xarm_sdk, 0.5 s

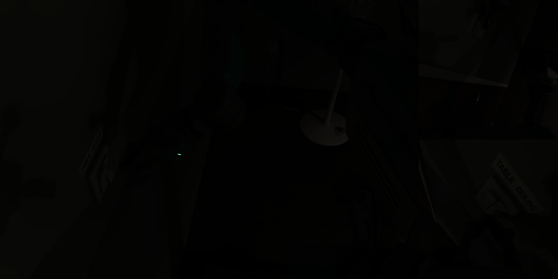R 600 -46 1254, 82 3 -57, 26 -90 34, 0. L 437 292 1445, 44 -59 -68, -90 -27 -34, 116. Camera 531 508 1867, -11 -70 -71, -99 16 0
right.set_servo_cartesian([600.2, -45.8, 1253.9, 148.7, -48.4, 40.9])
right.set_gripper_position(0)
left.set_servo_cartesian([436.9, 291.7, 1445.4, -153.4, -40.5, -91.1])
left.set_gripper_position(850)

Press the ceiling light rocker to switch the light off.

right.set_servo_cartesian([498.2, -38.2, 1273.2, 148.3, -48.6, 41.1])
right.set_gripper_position(370)
left.set_servo_cartesian([434.4, 292.1, 1446.3, -153.1, -40.5, -91.2])
